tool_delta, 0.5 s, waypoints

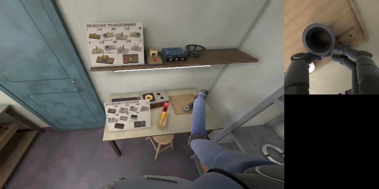R 593 949 691, 0 100 0, 83 0 -55, 1, tips 0 -13 158, 15 12 160, -15 10 160. Base. Head -5 45. Camera 1751, 0 71 70, 100 0 0

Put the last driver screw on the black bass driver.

R500500492500500500499t500500500i500500501m500500500 B500500500
